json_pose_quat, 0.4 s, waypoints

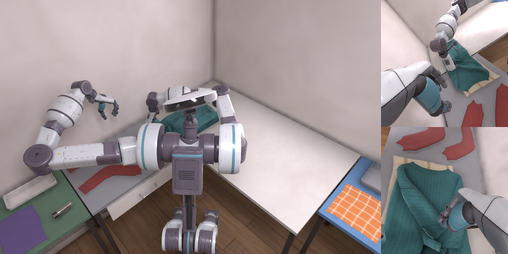R 555 278 56, 16 -48 -86, -26 82 -51, 0, tips 20 54 153, 34 58 154, 6 65 154. L 401 533 307, -7 7 -100, -74 67 10, 40, tips 21 -28 153, 30 -88 154, 6 -88 154. Base. Camera -788 -133 1292, 74 10 -66, 9 -99 -5
{"right": {"position": [0.555, 0.278, 0.056], "rotation": [0.045, -0.146, 0.953, -0.261], "gripper": 0.000, "thumb": [0.020, 0.054, 0.153], "index": [0.034, 0.058, 0.154], "middle": [0.006, 0.065, 0.154]}, "left": {"position": [0.401, 0.533, 0.307], "rotation": [0.018, 0.405, -0.913, -0.046], "gripper": 0.040, "thumb": [0.021, -0.028, 0.153], "index": [0.030, -0.088, 0.154], "middle": [0.006, -0.088, 0.154]}, "base": [0.000, 0.000, 0.000]}

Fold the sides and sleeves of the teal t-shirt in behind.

{"right": {"position": [0.541, 0.266, 0.065], "rotation": [0.041, -0.147, 0.958, -0.242], "thumb": [0.024, 0.079, 0.142], "index": [0.029, 0.044, 0.147], "middle": [0.006, 0.057, 0.151]}, "left": {"thumb": [0.021, -0.027, 0.153], "middle": [0.006, -0.089, 0.154]}}
